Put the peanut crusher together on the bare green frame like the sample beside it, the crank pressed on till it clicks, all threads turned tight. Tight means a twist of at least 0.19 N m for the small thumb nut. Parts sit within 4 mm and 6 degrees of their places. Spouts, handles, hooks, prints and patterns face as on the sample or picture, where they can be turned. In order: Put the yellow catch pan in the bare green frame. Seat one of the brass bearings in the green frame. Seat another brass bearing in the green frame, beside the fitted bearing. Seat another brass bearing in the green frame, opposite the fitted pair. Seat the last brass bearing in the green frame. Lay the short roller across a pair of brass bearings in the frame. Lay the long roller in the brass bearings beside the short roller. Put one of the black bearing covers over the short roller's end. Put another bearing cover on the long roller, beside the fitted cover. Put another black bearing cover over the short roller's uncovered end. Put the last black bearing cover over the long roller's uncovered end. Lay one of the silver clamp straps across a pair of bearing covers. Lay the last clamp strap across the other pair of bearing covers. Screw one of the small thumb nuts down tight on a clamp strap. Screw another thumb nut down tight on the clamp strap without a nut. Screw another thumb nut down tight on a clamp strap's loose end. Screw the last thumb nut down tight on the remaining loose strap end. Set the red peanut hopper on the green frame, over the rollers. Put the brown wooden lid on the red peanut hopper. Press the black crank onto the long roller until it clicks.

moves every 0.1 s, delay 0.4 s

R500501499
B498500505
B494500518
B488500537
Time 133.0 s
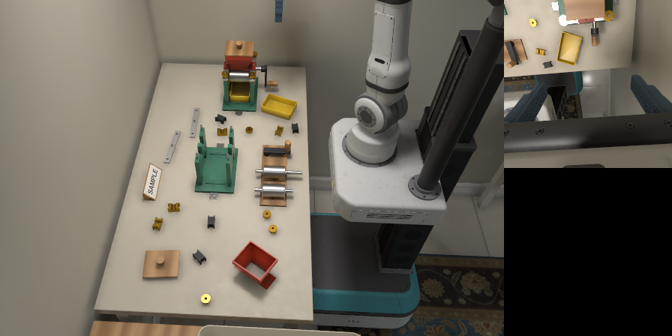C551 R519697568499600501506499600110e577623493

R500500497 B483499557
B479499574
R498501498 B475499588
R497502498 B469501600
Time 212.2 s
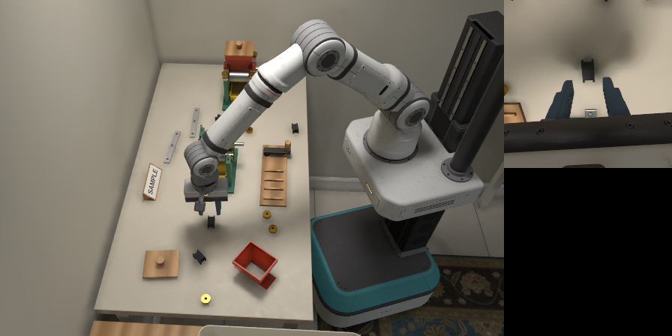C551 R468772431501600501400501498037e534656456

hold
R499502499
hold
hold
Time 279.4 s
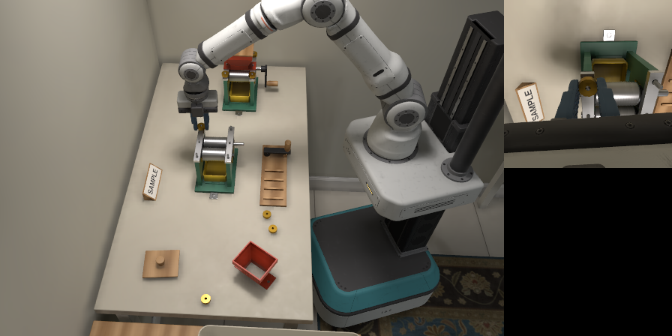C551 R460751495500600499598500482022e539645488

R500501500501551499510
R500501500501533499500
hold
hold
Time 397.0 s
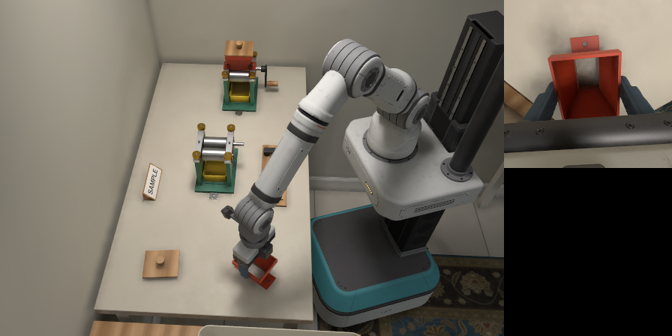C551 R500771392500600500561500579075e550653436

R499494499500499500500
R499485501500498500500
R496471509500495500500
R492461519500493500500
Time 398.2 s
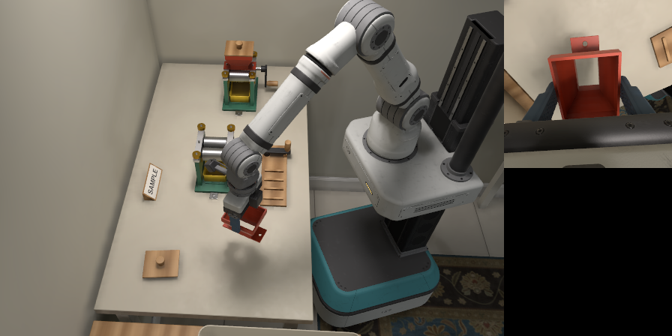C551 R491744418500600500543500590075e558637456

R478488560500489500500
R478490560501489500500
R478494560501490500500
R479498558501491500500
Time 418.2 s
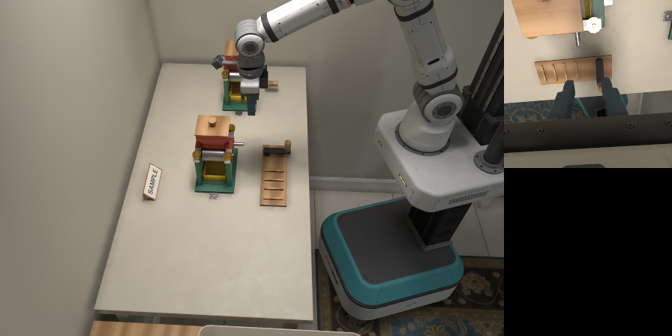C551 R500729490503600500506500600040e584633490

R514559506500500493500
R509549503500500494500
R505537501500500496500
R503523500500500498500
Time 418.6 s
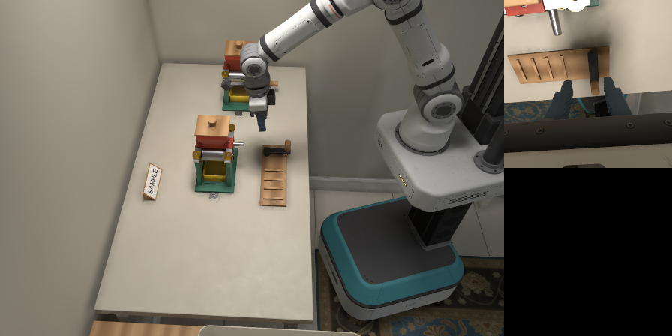C551 R508753495513599499506500600040e575638492

R502513499500500499500
R501507499
hold
hold
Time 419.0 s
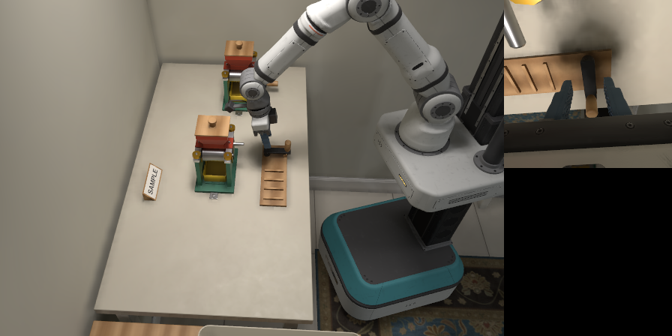C551 R511769496520598499506500600040e565646493

R500501499
hold
hold
hold
hold
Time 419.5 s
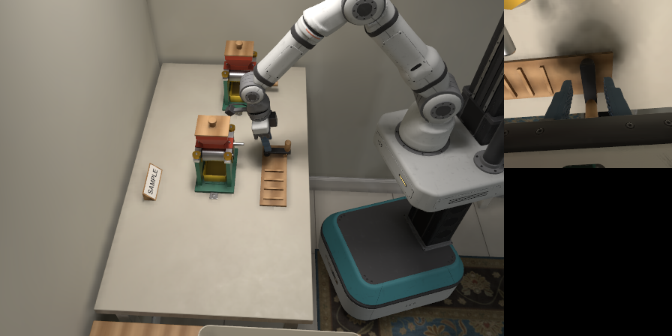C551 R511771496520598499506500600040e564647493

R501500499
R502500499
R502500499
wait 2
R499507499
R498514499500500499500
R498520500
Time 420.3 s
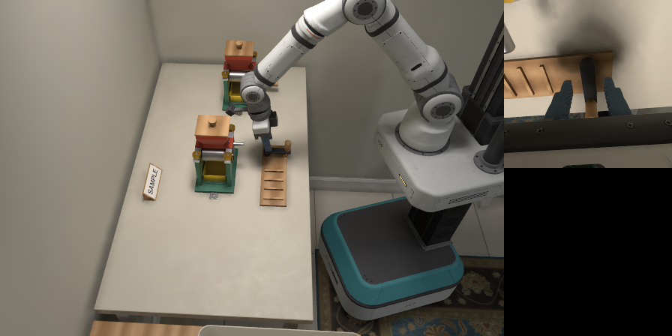C551 R511770496520598499506500600040e564646493

R499521500
R500518499
R500514499
R500508499
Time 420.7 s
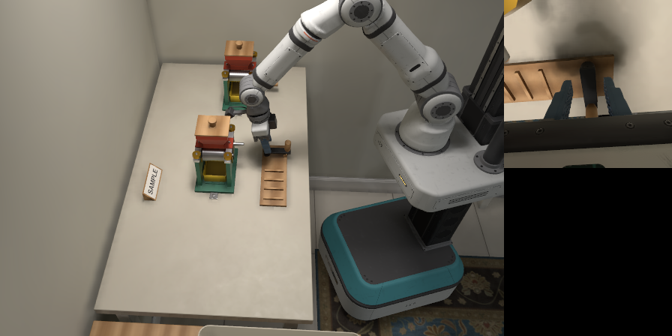C551 R510775496521598498506500600040e561649493

hold
hold
R501501499501500500460
hold
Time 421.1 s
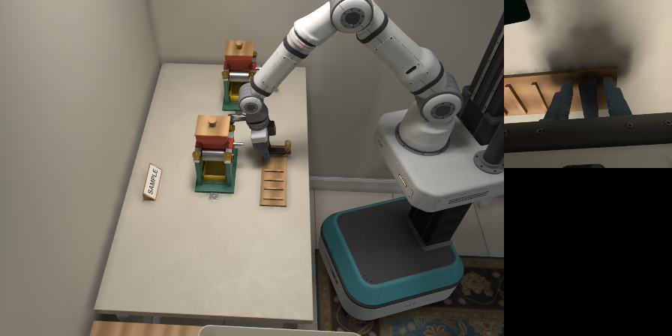C551 R510781496521598498506500600040e557653493

hold
hold
hold
hold
hold
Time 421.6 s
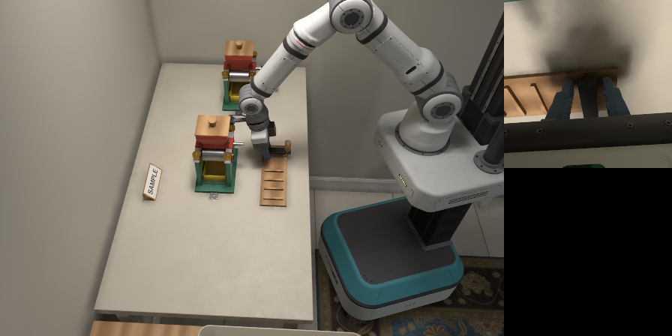C551 R510781496521598499506500600028e557653493

hold
R500493499
R500485499500500501500
R499478498499501507500
R497475497499501513500
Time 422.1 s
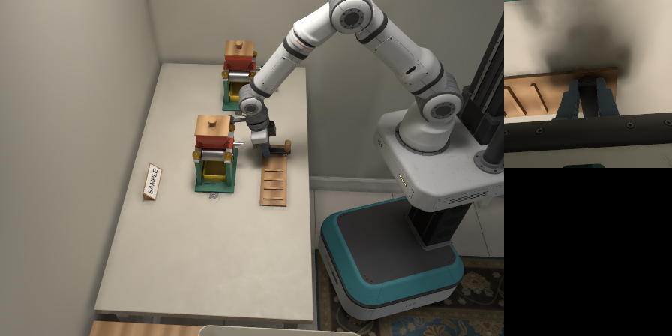C551 R510781496521598499506500600021e557653493

R495476495500502520500
R493480493501502525500
R493485493501502527500
R493488492500502528500
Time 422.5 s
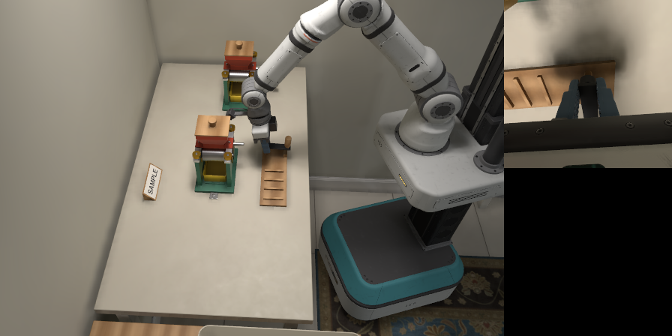C551 R510773495511599498507501600021e565645493

R492489487499501528500
R492490483501500528500
R491492491502501528500
R490491491503503527500
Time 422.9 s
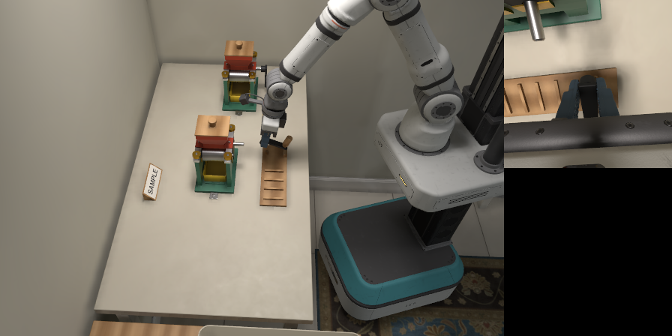C551 R507765493473596498509504600021e579635491

R490492486502500528500
R492495488502499528500
R491496489502499528500
R491497490504500527500
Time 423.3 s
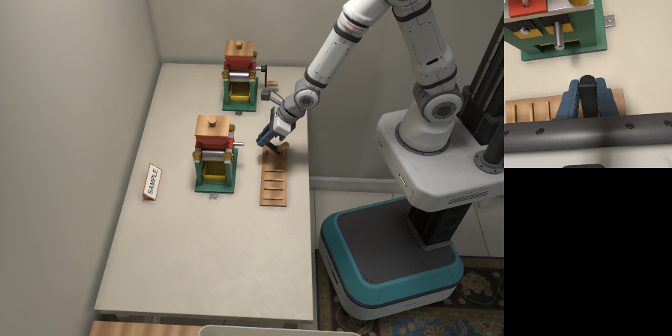C551 R503761489433574502508505600021e582634489

R490498493505500525500
R490499495505501523500
R493500497503501517500
R495501498502500511500
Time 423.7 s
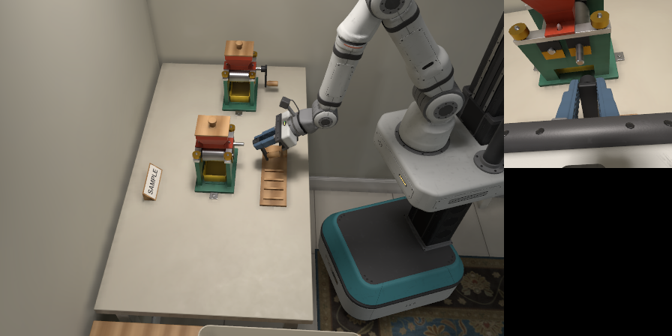C551 R499759485410543503505503600021e570642484

R498500499501500506500
R499501500501501503500
hold
hold
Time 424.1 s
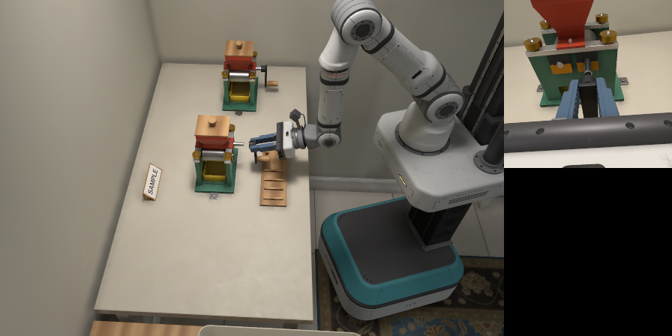C551 R497759484403523505505501600021e558653480

hold
R500500498
hold
R497501498
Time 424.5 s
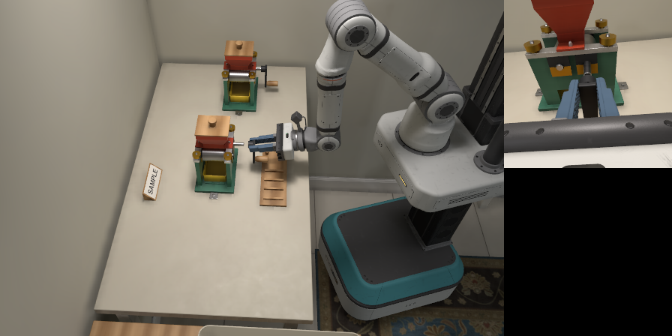C551 R496759485402521506506500600021e556655479

R494502498
R492502498
R492501499
R492500499
R491500499
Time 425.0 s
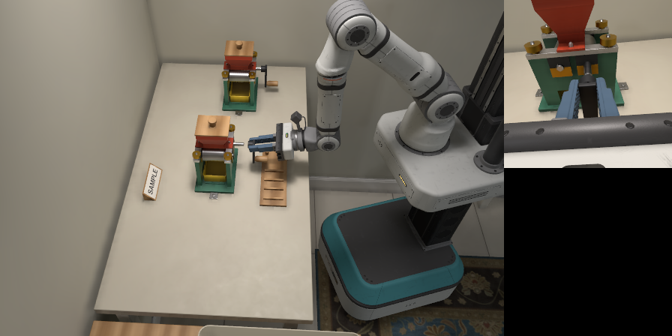C551 R495759484402521506506500600021e556655479

R491501499
R493501499
R494501499
R494501499
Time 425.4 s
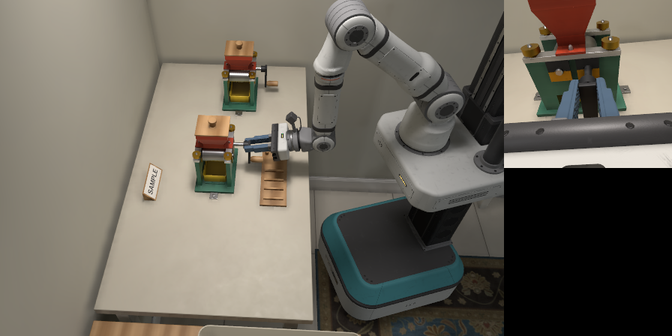C551 R491759484402521506506500600021e556655479

R492501498
R490501498
hold
hold
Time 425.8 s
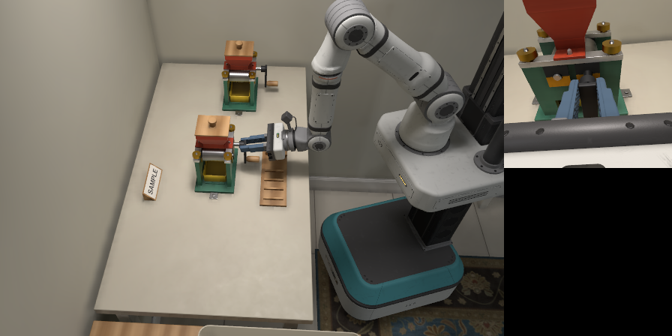C551 R489759485402521506506500600021e556655480

R492501498
R495501498
R497501498
R500501498
R502501498
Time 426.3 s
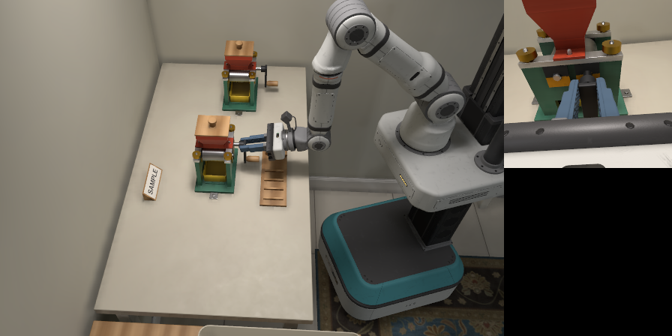C551 R489759485402521506506500600021e556655480

R504501498
hold
hold
hold
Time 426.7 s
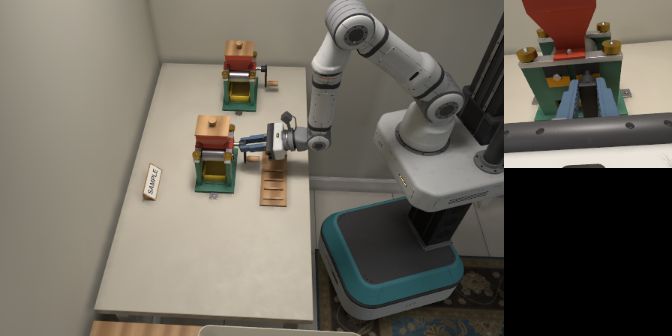C551 R489759485402521506506500600021e556655480

R502501498500500500523
hold
hold
hold
